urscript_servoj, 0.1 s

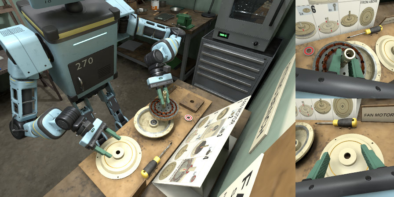R joints 17 29 -15 131 -154 66 9, 460 -192 93, 73 35 -58, 42 -91 -1, 73. L joints 82 45 -79 126 -145 66 58, 494 100 161, 66 -35 -67, -47 -88 0, 17. Torso joints 484. Base. Camera 807 -335 694, -50 51 -69, 73 69 -2
servoj([0.2908, 0.5098, -0.2559, 2.2924, -2.6965, 1.1531, 0.1547]) # right
rq_move(86) # right
servoj([1.4362, 0.7891, -1.3724, 2.2044, -2.5360, 1.1482, 1.0093]) # left
rq_move(216) # left
set_torso([0.484])
set_base([0.000, 0.000, 0.0000])

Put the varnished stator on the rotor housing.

servoj([0.2847, 0.5107, -0.2553, 2.2918, -2.6958, 1.1488, 0.1538]) # right
servoj([1.4386, 0.6906, -1.3831, 2.2067, -2.5824, 1.2316, 1.0797]) # left
rq_move(253) # left
set_torso([0.485])
set_base([0.000, 0.000, -0.0002])
